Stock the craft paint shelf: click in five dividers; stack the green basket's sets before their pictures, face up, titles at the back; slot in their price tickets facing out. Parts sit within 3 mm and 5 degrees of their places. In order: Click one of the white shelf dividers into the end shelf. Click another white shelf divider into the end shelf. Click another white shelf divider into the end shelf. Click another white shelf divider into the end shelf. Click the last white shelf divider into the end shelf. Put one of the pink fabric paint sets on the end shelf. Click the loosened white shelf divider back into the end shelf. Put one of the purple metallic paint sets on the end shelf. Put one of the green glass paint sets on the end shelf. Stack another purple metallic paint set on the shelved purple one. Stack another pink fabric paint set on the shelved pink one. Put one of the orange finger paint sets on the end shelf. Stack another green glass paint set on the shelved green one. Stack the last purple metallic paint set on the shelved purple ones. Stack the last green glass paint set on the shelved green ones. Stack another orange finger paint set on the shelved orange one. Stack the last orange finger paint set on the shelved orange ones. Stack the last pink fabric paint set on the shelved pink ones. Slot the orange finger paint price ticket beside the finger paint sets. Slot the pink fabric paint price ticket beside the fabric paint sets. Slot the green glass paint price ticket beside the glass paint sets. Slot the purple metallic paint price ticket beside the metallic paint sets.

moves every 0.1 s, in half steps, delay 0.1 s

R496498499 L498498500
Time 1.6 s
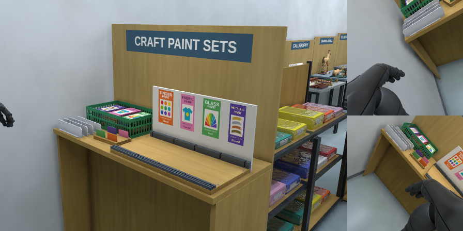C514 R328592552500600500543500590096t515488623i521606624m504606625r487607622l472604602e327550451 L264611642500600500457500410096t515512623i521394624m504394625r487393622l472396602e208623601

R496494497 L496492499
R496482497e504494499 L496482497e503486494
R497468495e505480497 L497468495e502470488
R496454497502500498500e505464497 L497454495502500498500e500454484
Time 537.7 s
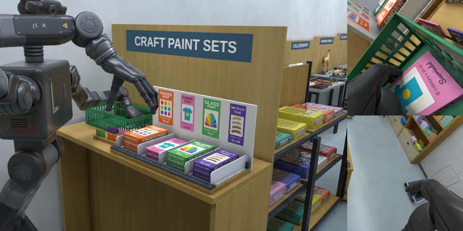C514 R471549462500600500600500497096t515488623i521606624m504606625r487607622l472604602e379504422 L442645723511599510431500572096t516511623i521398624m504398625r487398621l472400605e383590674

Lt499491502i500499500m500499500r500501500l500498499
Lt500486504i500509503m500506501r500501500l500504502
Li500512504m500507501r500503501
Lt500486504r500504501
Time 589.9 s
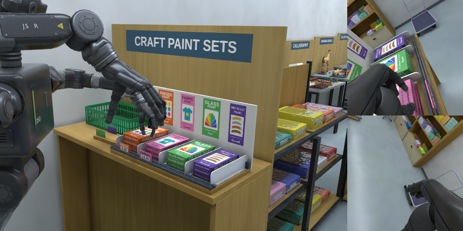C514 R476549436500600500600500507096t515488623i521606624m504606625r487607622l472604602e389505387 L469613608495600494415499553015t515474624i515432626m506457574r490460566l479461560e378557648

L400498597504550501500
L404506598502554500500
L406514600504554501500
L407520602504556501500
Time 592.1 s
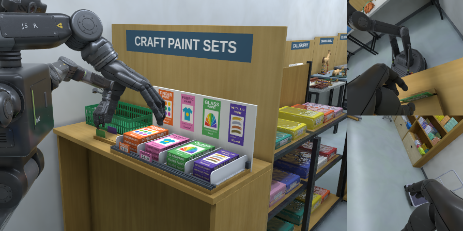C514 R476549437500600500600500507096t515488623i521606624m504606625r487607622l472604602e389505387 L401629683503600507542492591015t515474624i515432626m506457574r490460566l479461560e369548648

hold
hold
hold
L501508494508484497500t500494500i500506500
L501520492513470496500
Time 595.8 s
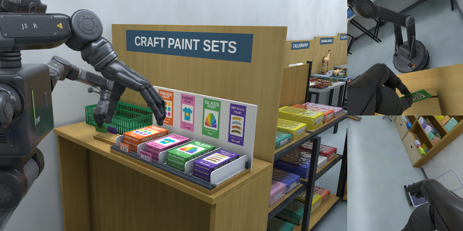C514 R476549436500600500600500507096t515488623i521606624m504606625r487607622l472604602e389505387 L401629682505599514528485595000t515462624i517449625m506455562r490457556l478458551e362547648

hold
L502488498
L502476498
L505458497
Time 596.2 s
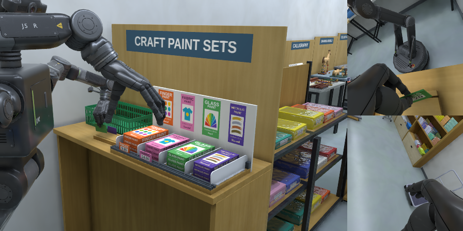C514 R476548437500600500600500507096t515488623i521606624m504606625r487607622l472604602e389505387 L401628682505599514528485595000t515462624i517449625m506455562r490457556l478458551e362547648

L509442493500496500500
L525432481500490500500
L545430468500482500500
L572438449500474500500
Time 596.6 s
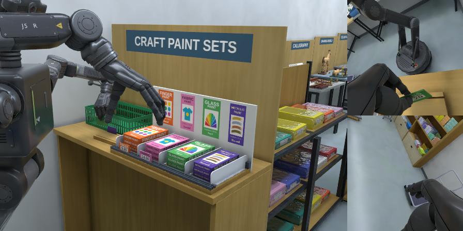C514 R476548436500600500600500507096t515488623i521606624m504606625r487607622l472604602e389505387 L404616680504599514524485596000t515462624i517449625m506455562r490457556l478458551e359545647

L590448435500466500500
L605454425498458500500
L610458420498454498500
L610462416498452498500
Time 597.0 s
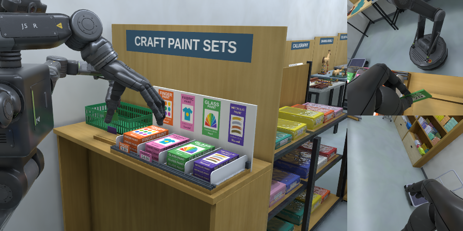C514 R476549436500600500600500507096t515488623i521606624m504606625r487607622l472604602e389505387 L422606667501599515499485599000t515462624i517449625m506455562r490457556l478458551e360546647

L607466414497450495500
L603470411495446493500
L603472407495442491500
L604476405495440491500
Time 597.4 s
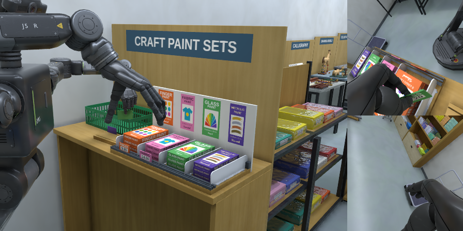C514 R476549436500600500600500507096t515488623i521606624m504606625r487607622l472604602e389505387 L442600650499599513465488593000t515462624i517449625m506455562r490457556l478458551e364547648

L604476405495438491500
L604478405495438491500
L602478405497438492500
L602478405497440492500
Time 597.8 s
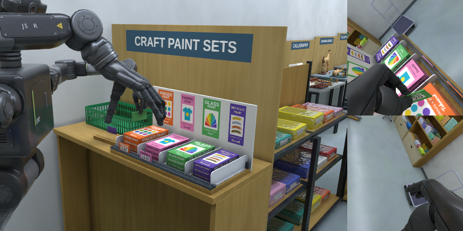C514 R476549436500600500600500507096t515488623i521606624m504606625r487607622l472604602e389505387 L463596632499600509430493571000t515462624i517449625m506455562r490457556l478458551e371549648

L602478405497440492500
L598482406499438492500e590518490
L589490407501436494500e595512485
L572506413501434494500
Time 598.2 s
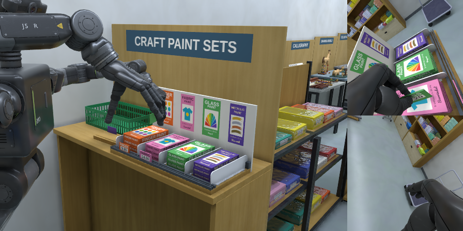C514 R476549436500600500600500507096t515488623i521606624m504606625r487607622l472604602e389505387 L482592613500600508407497537000t515462624i517449625m506455562r490457556l478458551e386553647

L553524418503432494500
L535542424505428493500
L522554428507428493500
L515560431507426495500
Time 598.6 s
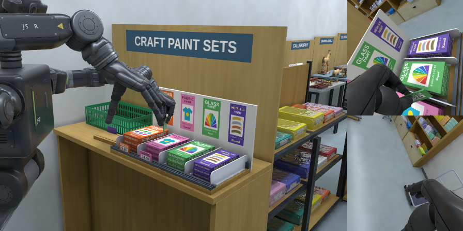C514 R476549436500600500600500507096t515488623i521606624m504606625r487607622l472604602e389505387 L492598597500599510400501491000t515462624i517449625m506455562r490457556l478458551e405556642

L513562431507426495500
L513562431508424497500
L511562431508426497500
L511564437508432499500e584544398
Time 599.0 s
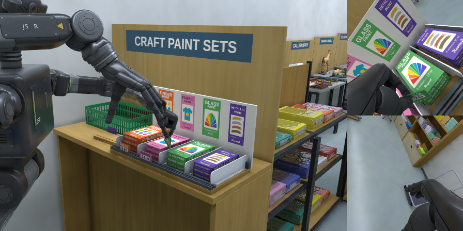C514 R476549436500600500600500507096t515488623i521606624m504606625r487607622l472604602e389505387 L495610584496599514418505444000t515462624i517449625m506455562r490457556l478458551e425565628

L510562445506440499500e570530405
L505554460506456501500e550512426
L504546474504470501500e533504450
L501532490e518496474
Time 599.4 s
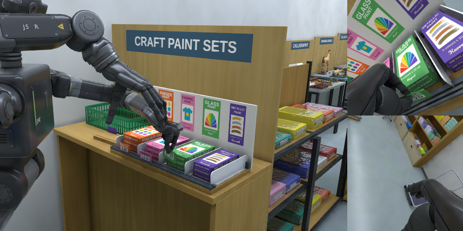C514 R477549436500600500600500507096t515488623i521606624m504606625r487607622l472604602e389505387 L496622573490598516443508418000t515462624i517449625m506455562r490457556l478458551e439572610

L498520500500494498500e507494491
L497508504
hold
hold
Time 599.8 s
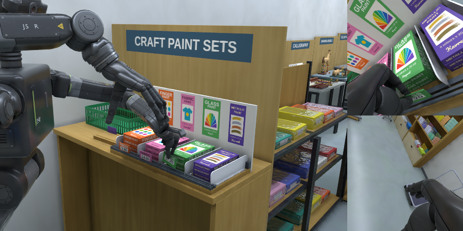C514 R477549436500600500600500507096t515488623i521606624m504606625r487607622l472604602e389505387 L496626573490598516448509415000t515462624i517449625m506455562r490457556l478458551e442571607

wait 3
L495498503
L495498505
hold
hold
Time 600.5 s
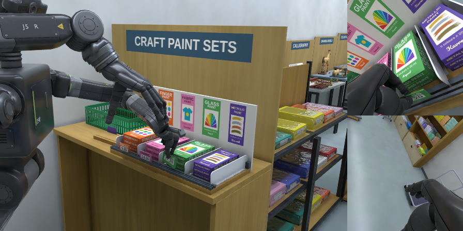C514 R477549436500600500600500507096t515488623i521606624m504606625r487607622l472604602e389505387 L496626573490598516447509415000t515462624i517449625m506455562r490457556l478458551e441571607

hold
L498502500502500500500
L496506499
L496510497504502501500
L496510497
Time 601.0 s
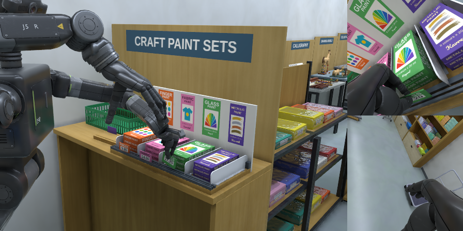C514 R477549436500600500600500507096t515488623i521606624m504606625r487607622l472604602e389505387 L496627573490598517447510416000t515462624i517449625m506455562r490457556l478458551e441571607

L496510499
L496508501
L499506504
L501504504
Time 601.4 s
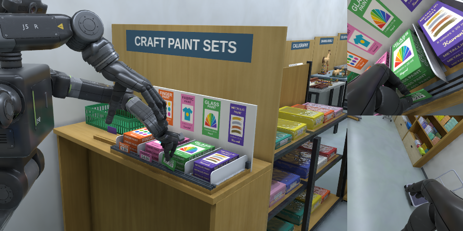C514 R477549436500600500600500507096t515488623i521606624m504606625r487607622l472604602e389505387 L495629572490598518447511416000t515462624i517449625m506455562r490457556l478458551e441572606

L501502504
L501502504
L499502504
L498504502
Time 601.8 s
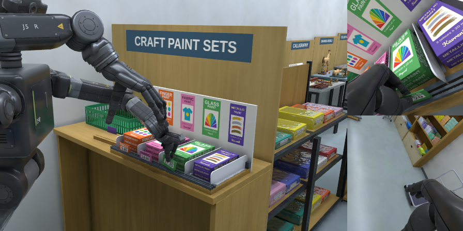C514 R477549436500600500600500507096t515488623i521606624m504606625r487607622l472604602e389505387 L496630573490598518447510416000t515462624i517449625m506455562r490457556l478458551e441573606

L496506501497500495500
L495510503491500491500
L493510507486500486500
L493510507484500482500
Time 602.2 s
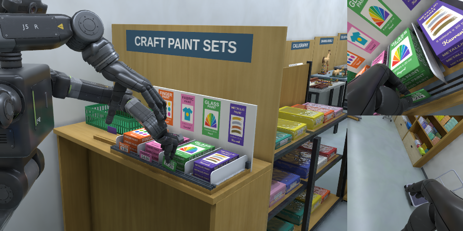C514 R477549436500600500600500507096t515488623i521606624m504606625r487607622l472604602e389505387 L496632573494599515447510416000t515462624i517449625m506455562r490457556l478458551e440574607

L493508507484500484500
L495506505487500488500
L497504504493500493500
hold
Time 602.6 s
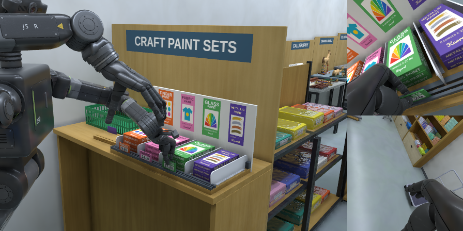C514 R476549436500600500600500507096t515488623i521606624m504606625r487607622l472604602e389505387 L495633574504600506448507415000t515462624i517449625m506455562r490457556l478458551e436576613

L498504500
L498504502
L498504502
hold
hold
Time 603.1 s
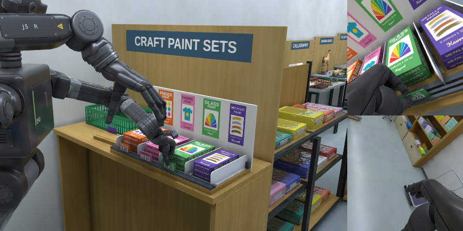C514 R476549436500600500600500507096t515488623i521606624m504606625r487607622l472604602e389505387 L495634573505600505448507415000t515462624i517449625m506455562r490457556l478458551e435576614

L500502502t501495498i501505498
Lt500501500i500501500
Li500499500
L498500502t500502500i500499500
Lt500502500i500498500
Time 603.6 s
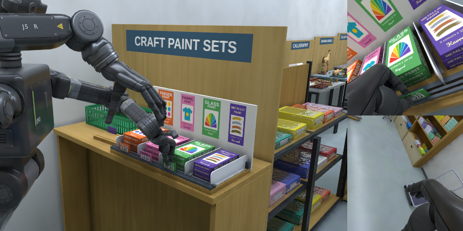C514 R476549436500600500600500507096t515488623i521606624m504606625r487607622l472604602e389505387 L495634573505600505448507415000t515463624i516448626m506455562r490457556l478458551e435576614

L498496502t500503500i499497500
L500488502t500507500i499491499m500501504r500502504l501502502
L500476502t500505501i499491500l500501503
L500462502t500502500m500501508r500502507l501502506e505478505
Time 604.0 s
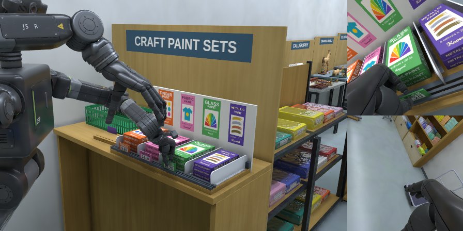C514 R477549436500600500600500507096t515488623i521606624m504606625r487607622l472604602e389505387 L495634573504600505448507415002t515467624i516445625m506455563r490457556l478458551e435576614

L498454502m500500505r500501505l500500504e505476505
L498466502m500499504r500500504l500501502e503482505
L498484502m500500502r500500502l500500502
Lm500500502r500500502
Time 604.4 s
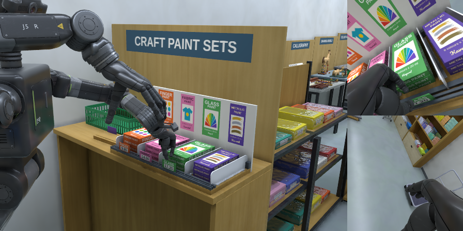C514 R476549436500600500600500507096t515488623i521606624m504606625r487607622l472604602e389505387 L495626573505600505448507415007t515469624i516437626m506456570r490460563l478460556e436572615

Lm500500502r500500502
Lm500500502l500500501
L500494502t500506501i499495500r500500501
L500488502l500500501
L497478510498508500500m500501501
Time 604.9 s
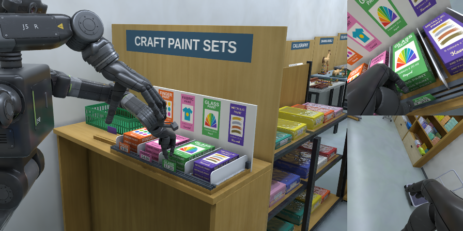C514 R477549436500600500600500507096t515488623i521606624m504606625r487607622l472604602e389505387 L495626574504600505448507415009t515469624i515436626m506456573r490459566l478460558e436572615

L495468524498518502500i500498500
L492458543495534503500l501501501
L490454559493548505500
L488454573493558507500
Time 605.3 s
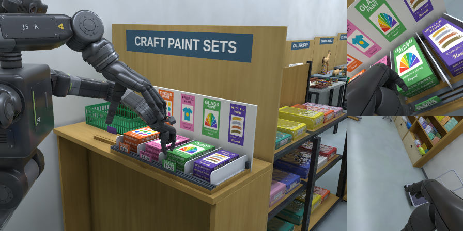C514 R477549436500600500600500507096t515488623i521606624m504606625r487607622l472604602e389505387 L495620577504600503438505422015t515474625i515432626m506457574r490460566l478460559e432568621

L489456581493566507500
L489458583495568509500e399456573
L489458583495570509500e405460558
L490462575497564510500e422466542
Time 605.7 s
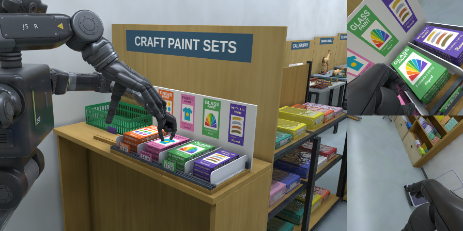C514 R476549436500600500600500507096t515488623i521606624m504606625r487607622l472604602e389505387 L492612592498600498411498455015t515474625i515432626m506457574r490460566l479461560e413560637

L493466566499556508500
L495472550499544506500
L497482534499530504500
L498490518500518502500
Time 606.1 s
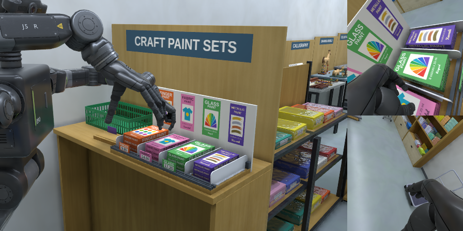C514 R476549436500600500600500507096t515488623i521606624m504606625r487607622l472604602e389505387 L491605606492600498401492492015t515474625i515432626m506457574r490460566l479461560e401555643

hold
hold
hold
hold
hold
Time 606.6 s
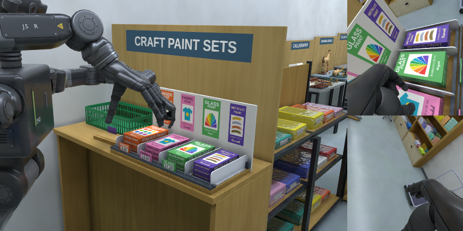C514 R476549436500600500600500507096t515488623i521606624m504606625r487607622l472604602e389505387 L490604608491600499400491500015t515474625i515432626m506457574r490460566l479461560e400554644

L500500498
hold
L500500498
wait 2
B502502505
B506506519
